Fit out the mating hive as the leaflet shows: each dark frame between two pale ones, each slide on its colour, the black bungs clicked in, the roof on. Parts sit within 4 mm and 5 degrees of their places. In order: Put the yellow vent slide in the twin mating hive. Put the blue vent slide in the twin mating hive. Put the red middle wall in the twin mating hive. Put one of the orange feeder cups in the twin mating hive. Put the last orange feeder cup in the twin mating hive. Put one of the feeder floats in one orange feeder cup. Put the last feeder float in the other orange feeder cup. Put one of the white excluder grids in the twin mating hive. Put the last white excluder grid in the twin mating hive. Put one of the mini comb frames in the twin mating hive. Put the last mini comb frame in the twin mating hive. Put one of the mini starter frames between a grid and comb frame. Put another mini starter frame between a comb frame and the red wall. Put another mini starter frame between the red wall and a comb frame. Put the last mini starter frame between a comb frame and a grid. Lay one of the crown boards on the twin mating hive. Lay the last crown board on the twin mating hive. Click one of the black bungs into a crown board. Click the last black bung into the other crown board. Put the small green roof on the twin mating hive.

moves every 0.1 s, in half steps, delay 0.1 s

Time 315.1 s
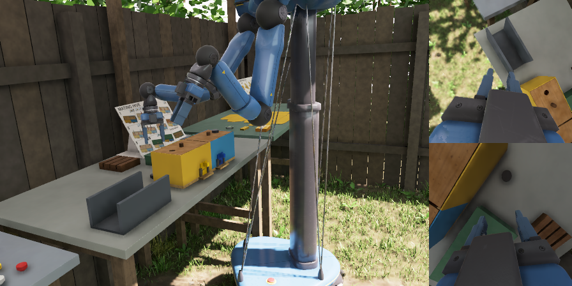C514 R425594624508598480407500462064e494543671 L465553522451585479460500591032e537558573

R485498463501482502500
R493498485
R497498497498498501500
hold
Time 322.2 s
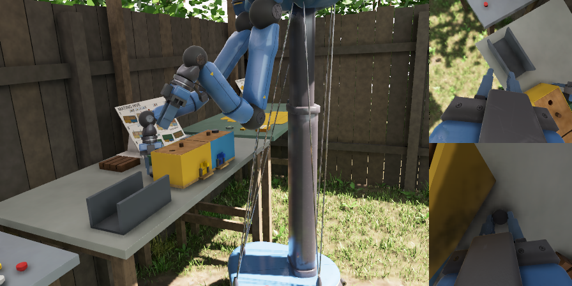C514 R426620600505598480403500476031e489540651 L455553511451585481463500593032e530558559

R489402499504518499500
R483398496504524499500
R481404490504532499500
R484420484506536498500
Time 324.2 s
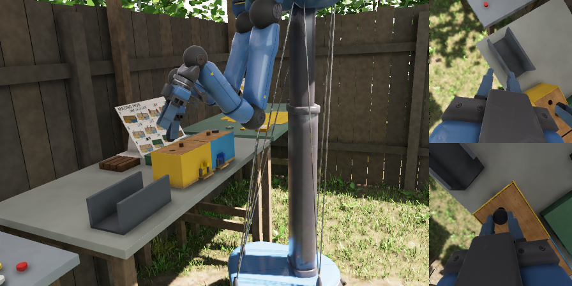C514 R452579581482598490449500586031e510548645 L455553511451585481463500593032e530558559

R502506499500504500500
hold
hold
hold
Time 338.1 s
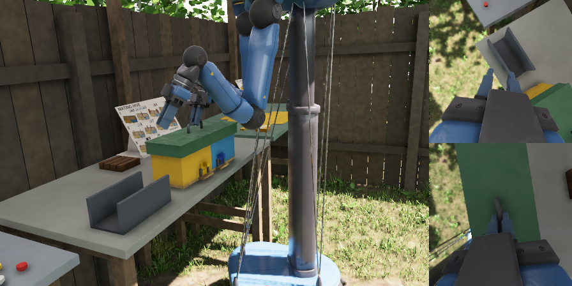C514 R472574616476588460414499551011e542560683 L455553511451585481463500593032e530558559

R501512502
R501506502
hold
hold
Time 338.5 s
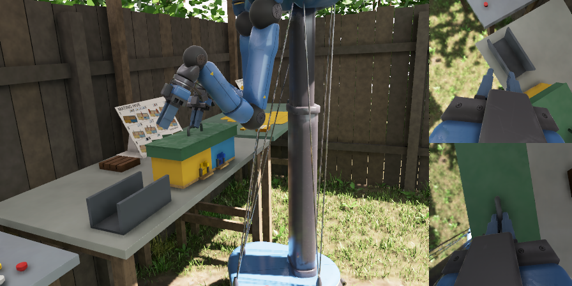C514 R472576616476588460414499551011e543560683 L455553511451585481463500593032e530558559

R502506499500500500525
hold
hold
hold
hold
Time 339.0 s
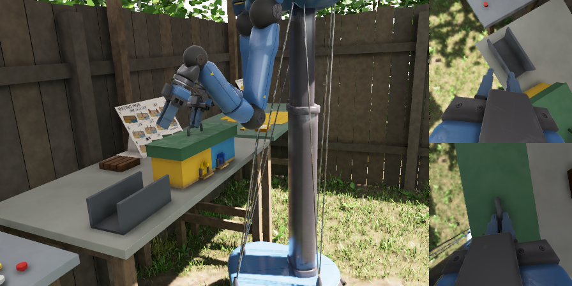C514 R472576616475588460414499551011e543560683 L455553511451585480463500593032e530558559

R500500500500500500500
hold
hold
hold
R500482500
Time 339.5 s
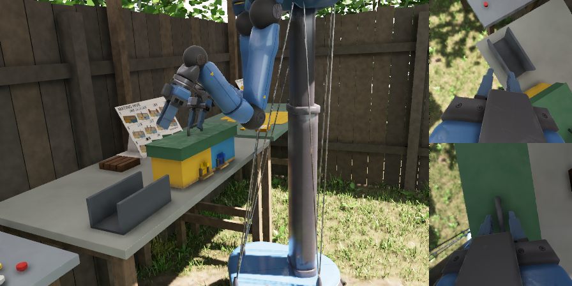C514 R472577616476588460414499551036e543560684 L455553511451585481463500593032e530558559

R500462500500500500540
R500442500500500500540
R500428500500500500540
R500432500500500500540
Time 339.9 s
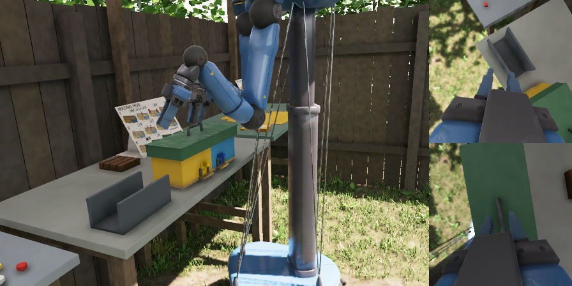C514 R472570616476588460414499551042e540560681 L455553511451585480463500593032e530558559

R500448500500500500538
R500472500
hold
hold
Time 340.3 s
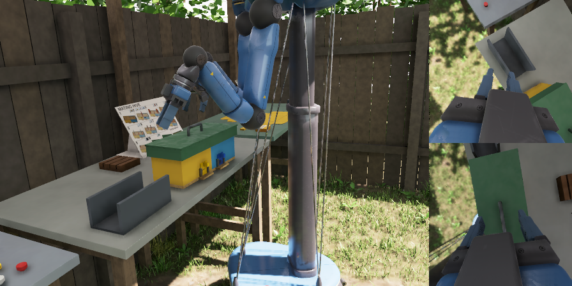C514 R472558616475588460414499551076e534560676 L455553511451585481463500593032e530558559

hold
hold
hold
hold
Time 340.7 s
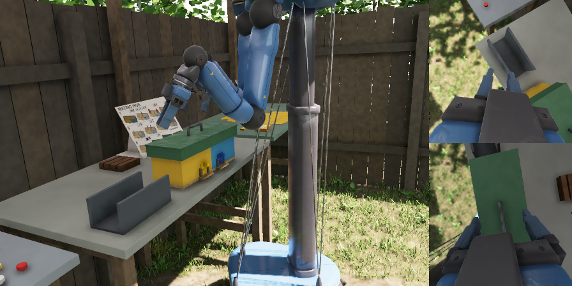C514 R472558616475588460414499551094e534560676 L455553511451585481463500593032e530558559

hold
hold
hold
hold
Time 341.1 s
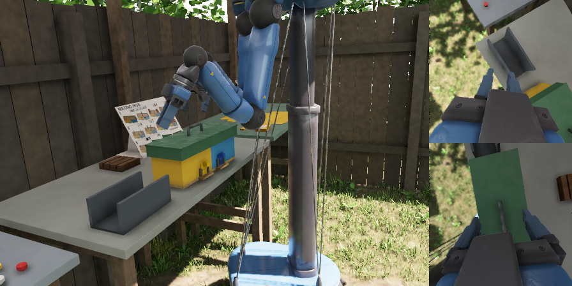C514 R472558616476588460414499551094e534560676 L455553511451585481463500593032e530558559

hold
hold
hold
hold
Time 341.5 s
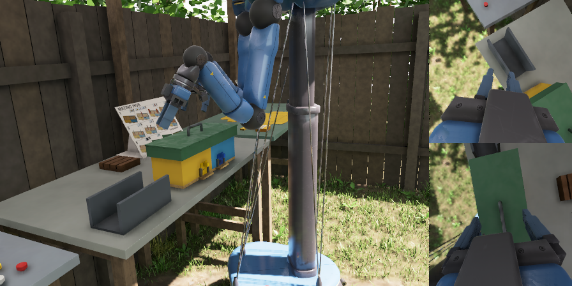C514 R472558616476588460414499551094e534560676 L455553511451585481463500593032e530558559

done
